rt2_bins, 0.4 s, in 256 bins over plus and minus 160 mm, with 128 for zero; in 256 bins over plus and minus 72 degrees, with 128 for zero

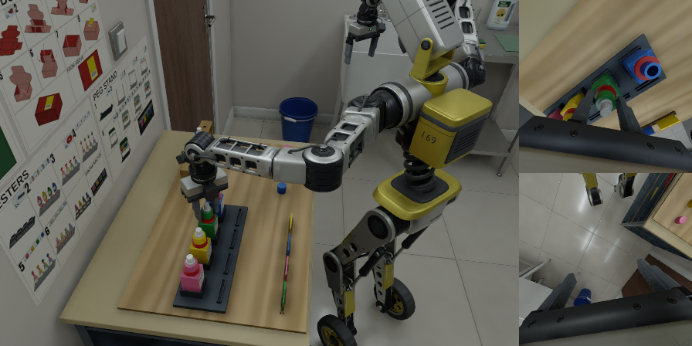R 389 -109 295, 0 0 -100, 0 100 0, 110. L 160 652 125, -1 0 -100, -4 -100 0, 41. Base. Camera -541 986 899, 62 -45 -64, -57 -82 2

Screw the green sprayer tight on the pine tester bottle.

0 128 128 128 128 128 128 0 128 128 128 128 128 151 197 128 128 128
